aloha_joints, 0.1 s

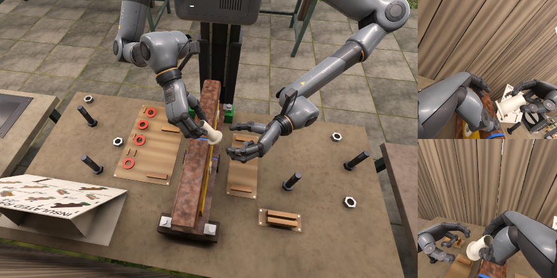R joints 20 24 -36 127 18 -75 70, 521 20 320, 4 59 -81, 100 -2 3, 23, tips 16 27 123, 25 67 125, 6 66 124, -14 43 56. L joints 23 75 -59 118 57 14 84, 525 108 276, 0 -98 -21, -100 0 -1, 61, tips 16 -8 124, 27 -85 125, 6 -85 125, -13 -40 67. Torso joints 772. Base. Camera 840 87 795, -51 -8 -86, -15 99 0
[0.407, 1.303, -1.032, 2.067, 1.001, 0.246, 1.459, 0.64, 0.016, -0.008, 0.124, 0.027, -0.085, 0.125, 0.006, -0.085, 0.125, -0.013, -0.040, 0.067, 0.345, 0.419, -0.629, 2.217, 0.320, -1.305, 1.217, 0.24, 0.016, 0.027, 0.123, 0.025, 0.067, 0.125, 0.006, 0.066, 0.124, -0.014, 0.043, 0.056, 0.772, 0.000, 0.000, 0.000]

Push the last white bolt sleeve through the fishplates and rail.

[0.345, 1.241, -0.927, 2.101, 1.042, 0.154, 1.391, 0.56, 0.016, -0.010, 0.124, 0.027, -0.081, 0.125, 0.006, -0.080, 0.125, -0.013, -0.040, 0.066, 0.344, 0.420, -0.628, 2.218, 0.321, -1.304, 1.216, 0.08, 0.018, 0.043, 0.119, 0.024, 0.059, 0.123, 0.006, 0.058, 0.122, -0.013, 0.043, 0.056, 0.772, 0.000, 0.000, 0.000]
